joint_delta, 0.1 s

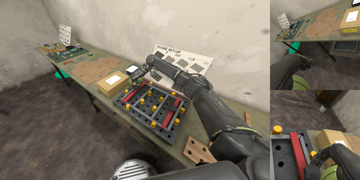R joints 78 23 -74 51 108 -74 -65, 597 -109 925, 0 0 -100, 6 100 0, 35, tips 14 22 124, 24 72 125, 6 71 125, -10 43 56, -22 42 51. L joints 74 108 -34 121 104 -86 20, 303 431 1179, 0 0 -100, -100 0 0, 96, tips 15 12 123, 21 -106 124, 4 -106 125, -13 -107 122, -28 -104 102. Torso joints 420. Base. Head -10 45. Camera 102 -13 1391, 70 -12 -71, -18 -98 0

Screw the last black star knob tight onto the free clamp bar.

R494498501496498503495485t501516496i499491498m500492497r500500500l500500500 B500500500 E500500
